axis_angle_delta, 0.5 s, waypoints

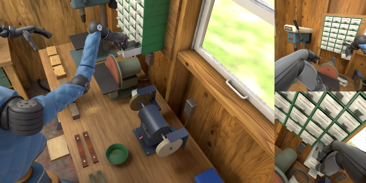R 698 -322 451, 14 -14 -98, 69 -69 20, 3, tips 17 39 124, 25 62 124, 6 55 125, -13 41 61. L 519 57 514, 5 -75 -66, -98 8 -16, 96, tips 17 13 122, 29 -106 124, 6 -107 125, -18 -107 121. Camera -296 -744 1239, 65 21 -73, 33 -94 3

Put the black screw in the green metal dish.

right position: 0.0 0.1 1.5; rotation: -0.73 -0.68 -0.06 0.9; gripper: 0.0; thumb: 0.1 0.4 -0.1; index: 0.0 0.0 0.0; middle: 0.0 -0.4 -0.2; ring: 0.0 0.0 0.0
left position: 0.0 0.0 0.0; rotation: -0.02 -1.00 0.03 0.1
